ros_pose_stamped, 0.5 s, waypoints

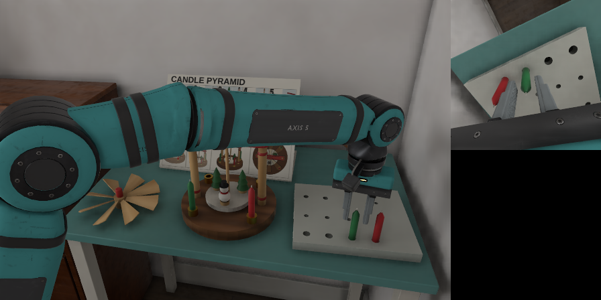R 777 -306 889, 0 0 -100, -34 94 0, 30. Camera 151 -529 1394, 63 61 -48, 68 -73 -4
pose: {position: {x: 0.7774, y: -0.3064, z: 0.8890}, orientation: {x: 0.172, y: -0.985, z: -0.001, w: 0.001}}
gripper: {position: 0.0297}

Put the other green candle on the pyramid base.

pose: {position: {x: 0.7776, y: -0.3066, z: 0.8883}, orientation: {x: 0.172, y: -0.985, z: -0.001, w: 0.001}}
gripper: {position: 0.0000}
